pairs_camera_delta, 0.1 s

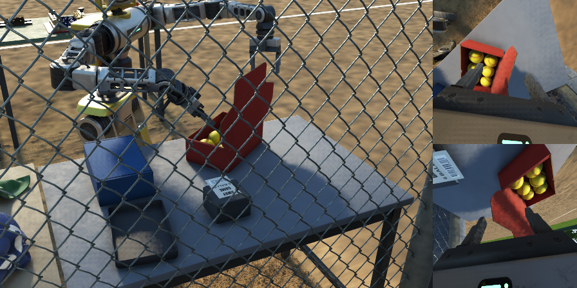R -42 -89 1580, 53 47 70, -53 -46 71, 83. L 189 -290 1871, 4 93 37, 91 12 -40, 90. Base. Camera 926, 0 -88 -47

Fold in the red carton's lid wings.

R: position x=+13 y=+5 z=-9 rotation rx=-1.1 ry=-9.3 rz=-12.3 grip=+5 | L: position x=+0 y=+0 z=+0 | base forward=+0 left=+0 turn_left=+0.0
